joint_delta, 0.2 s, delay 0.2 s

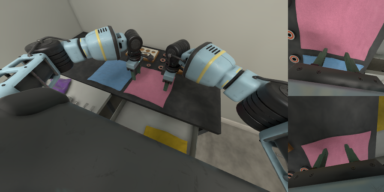R joints 111 -2 -89 60 -98 88 -27, 568 42 825, -1 -1 -100, -100 2 1, 54. L joints 108 40 -84 86 81 -88 -46, 576 241 822, 0 -1 -100, -100 3 0, 54. Torso joints 369. Base. Head 23 57. Camera 192 27 1256, 50 21 -84, 39 -92 0

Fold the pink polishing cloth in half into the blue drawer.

R498499498497497496499500 L497500499500496504500500 B500500500
